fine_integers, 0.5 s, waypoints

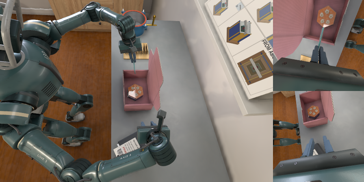R 558 -247 191, -1 57 -82, 100 1 -1, 31. L 524 125 156, 22 -15 -96, -97 0 -22, 4. Base. Camera 440 -399 795, 12 46 -88, 99 -7 10
55825,-24707,19105,-18658,-18784,-5772,3064,52435,12489,15617,-21457,21850,-4084,411,0,0,0

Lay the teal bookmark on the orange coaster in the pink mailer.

55807,-24671,19135,-18656,-18793,-5786,3064,54797,-176,13889,-20045,20756,-5992,489,-11,-16,0
